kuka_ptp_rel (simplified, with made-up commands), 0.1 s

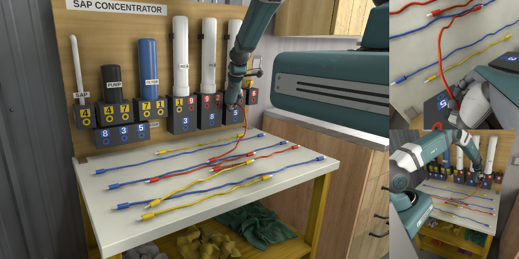R joints 17 69 65 25 -125, 720 -238 149, 44 -65 -62, -1 69 -73, 1, tips 18 35 106, 19 57 107, 6 45 67. Torso joints 877. Camera -136 478 404, 82 -48 -32, -51 -86 1

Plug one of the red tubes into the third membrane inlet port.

PTP_REL {A1 -0.21, A2 -1.60, A3 2.21, A4 -0.54, A5 1.05}
GRIP(8.8)
SET_middle({middle_x 0.0, middle_y -0.2, middle_z 1.2})
